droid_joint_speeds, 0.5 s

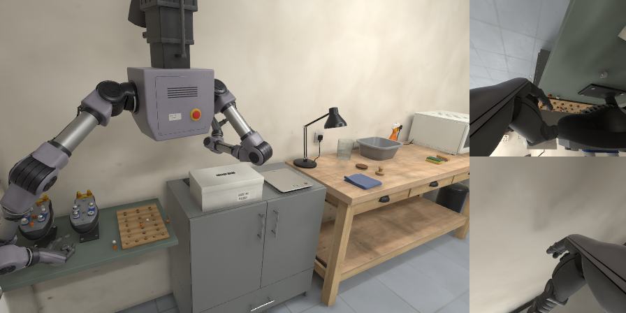R joints -46 18 139 42 64 -153, 237 -423 529, 2 -73 68, 82 40 41, 96, tips 15 -12 123, 26 105 124, 5 106 125, -16 106 122, -40 102 103. L joints -42 50 62 140 -80 65, 76 428 118, 61 -78 13, 30 39 87, 16, tips 15 -25 124, 22 -68 125, 5 -44 74, -11 -40 66, -27 -37 59. Torso joints 621. Base. Camera -1000 482 813, 73 -59 -34, -62 -78 3

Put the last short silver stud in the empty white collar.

[0.00, 0.00, 0.00, 0.00, 0.00, 0.00, 0.00, 0.000, 0.000, 0.000, 0.000, 0.000, 0.000, 0.000, 0.000, 0.000, 0.000, 0.000, 0.000, 0.000, 0.000, 0.000, 0.03, -0.08, -0.08, 0.28, 0.08, 1.10, 0.83, 0.000, 0.000, 0.000, 0.000, 0.000, 0.000, 0.000, 0.000, 0.000, 0.000, 0.000, 0.000, 0.000, 0.000, 0.000, 0.000, 0.000, 0.000, 0.000]
